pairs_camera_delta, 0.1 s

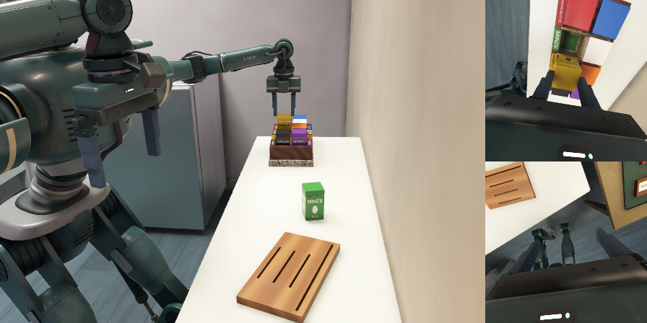R -166 1 606, 5 92 39, -45 37 -82, 110. L 140 -167 1418, 4 92 39, 99 1 -14, 47. Base. Camera 557, -5 -92 -39

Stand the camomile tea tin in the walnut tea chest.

R: position x=+0 y=+0 z=+0 | L: position x=+1 y=+23 z=+10 rotation rx=-0.1 ry=+0.0 rz=-0.1 grip=-6 | base forward=+0 left=+0 turn_left=+0.0
